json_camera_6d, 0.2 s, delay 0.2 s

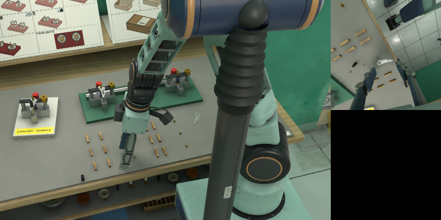R -111 119 1261, -23 74 64, 7 67 -74, 65. Camera 979, 2 -75 -66
{"arm": {"position": [-0.111, 0.119, 1.261], "rotation": [0.970, 0.124, 0.208, 0.074, 0.666, -0.742], "gripper": 0.065}}

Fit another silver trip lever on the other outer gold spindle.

{"arm": {"position": [-0.113, 0.125, 1.267], "rotation": [0.971, 0.122, 0.208, 0.076, 0.664, -0.744], "gripper": 0.065}}
